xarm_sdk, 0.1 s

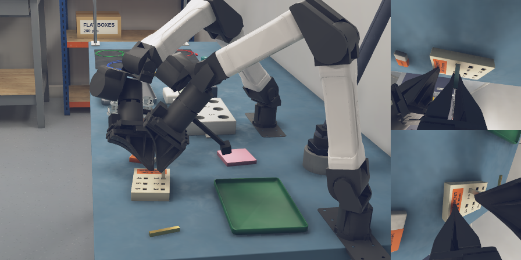R 420 21 31, 2 63 -78, -22 76 61, 0. L 400 68 49, 59 -8 -80, 14 99 0, 7. Camera 551 1217 578, -18 -92 -36, -98 17 4
right.set_servo_cartesian([420.0, 21.0, 31.0, 141.9, 8.9, -170.6])
right.set_gripper_position(0)
left.set_servo_cartesian([400.4, 67.6, 48.8, 179.8, 36.7, 171.6])
left.set_gripper_position(79)

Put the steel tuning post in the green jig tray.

right.set_servo_cartesian([420.0, 20.8, 31.3, 141.9, 8.9, -170.7])
right.set_gripper_position(5)
left.set_servo_cartesian([400.4, 67.6, 51.0, 179.6, 36.5, 171.5])
left.set_gripper_position(0)
